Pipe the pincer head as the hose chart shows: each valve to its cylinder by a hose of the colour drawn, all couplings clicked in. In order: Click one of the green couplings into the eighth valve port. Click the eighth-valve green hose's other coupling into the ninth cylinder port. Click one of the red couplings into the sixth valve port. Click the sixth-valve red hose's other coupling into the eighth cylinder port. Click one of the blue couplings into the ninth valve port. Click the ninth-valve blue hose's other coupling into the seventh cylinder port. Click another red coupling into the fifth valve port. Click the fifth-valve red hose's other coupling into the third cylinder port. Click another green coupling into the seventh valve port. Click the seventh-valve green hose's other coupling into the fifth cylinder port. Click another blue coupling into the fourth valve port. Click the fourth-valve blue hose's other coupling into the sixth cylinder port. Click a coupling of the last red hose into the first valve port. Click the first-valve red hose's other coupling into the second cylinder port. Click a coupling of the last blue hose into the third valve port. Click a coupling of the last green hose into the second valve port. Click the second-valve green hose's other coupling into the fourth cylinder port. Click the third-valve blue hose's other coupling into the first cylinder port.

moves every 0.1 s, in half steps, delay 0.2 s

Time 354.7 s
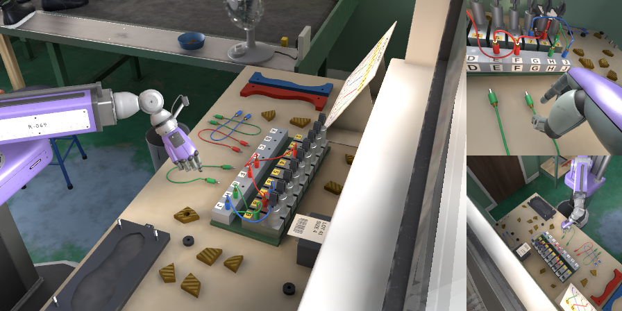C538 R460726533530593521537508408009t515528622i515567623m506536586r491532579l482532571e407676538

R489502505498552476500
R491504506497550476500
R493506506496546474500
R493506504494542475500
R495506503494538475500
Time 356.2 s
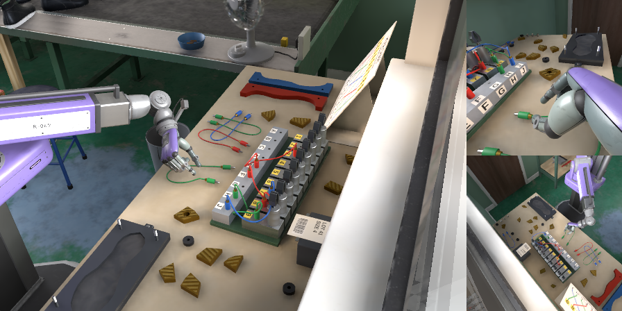C538 R459729533567571478469499405009t515528622i515567623m506536586r491532579l482532571e409692560

hold
R500498498
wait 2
R522514489494490501500
R544528479488480503500
R549534480488482503500
R538532487t500503500i500501500
R525526492t500504500i500498500
R513522495
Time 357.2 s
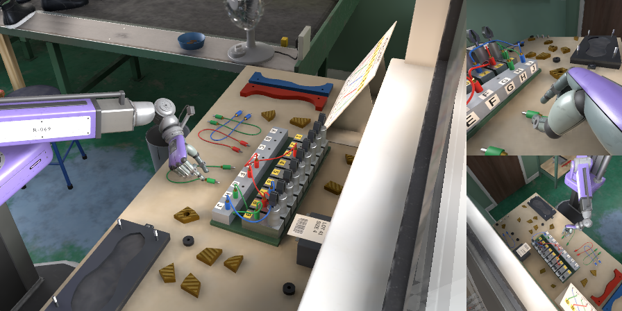C538 R467735531568571480479493403009t515528622i515567623m506536586r491532579l482532571e415698557

R503522497
R502520500t500503499r500500499
R500514500t498508498i501493499m501499498r500499497l500500498
R501510498t497511497i502489498m501498496r500499496l501499496
R501510498t497515495i502484496m501498496r500499496
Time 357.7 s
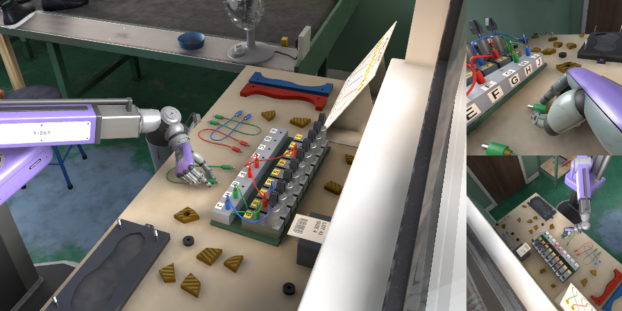C538 R469739530568570480479493402002t520534621i515565623m506536586r491532579l482532570e416702557

R503498497502500500500t497513495i502485496m500498496r500499496l502499496
R505480497503502495500t497513495i502485496m500498496r500499496l501499496
R506466492506494499500m500499496r500499496
R504462491506482509500t498509497i501490498m500499496r500499496l501499496
R502472491505478513500t499508498i501491498m500499496r500499496l501500496
